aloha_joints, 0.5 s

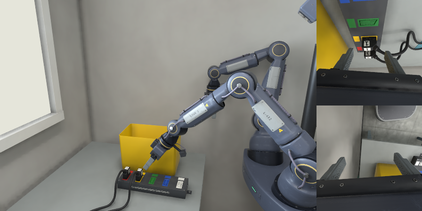R joints 15 -11 2 116 -20 71 -8, 290 -339 275, 0 0 -100, 0 100 0, 110. L joints -43 59 -27 84 -13 17 19, 613 -45 129, 55 -13 -83, 32 95 7, 70. Torso joints 584. Camera 528 878 673, 5 -96 -28, -100 -5 -1
[-0.759, 1.024, -0.465, 1.472, -0.221, 0.290, 0.336, 0.64, 0.268, -0.198, 0.028, 2.033, -0.353, 1.240, -0.136, 1.00, 0.584]

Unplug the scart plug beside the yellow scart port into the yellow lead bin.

[-0.776, 1.090, -0.513, 1.473, -0.156, 0.212, 0.452, 0.64, 0.268, -0.198, 0.028, 2.033, -0.353, 1.241, -0.137, 1.00, 0.584]
